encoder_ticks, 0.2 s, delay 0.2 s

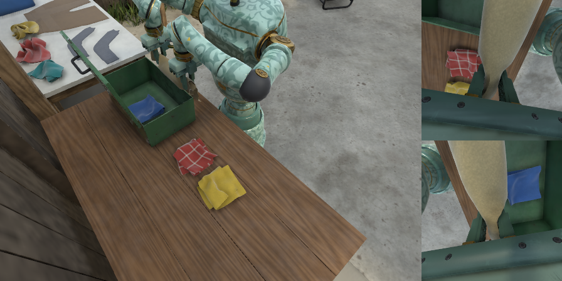R joints 129 31 -95 112 -100 109 -46, 416 -96 267, 0 0 -100, 100 3 0, 19. L joints 116 31 -80 113 154 -126 41, 414 101 266, 0 1 -100, -100 -4 0, 22. Torso joints 257. Base. Camera 775 715 863, -35 -47 -81, -78 62 -2
3514,2398,969,3327,915,3289,1520,19,3370,2399,1133,3331,3795,615,2519,22,257,0,0,2048

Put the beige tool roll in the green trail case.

3515,2399,970,3328,916,3288,1516,10,3371,2398,1134,3330,3795,616,2521,13,257,2,-18,2048
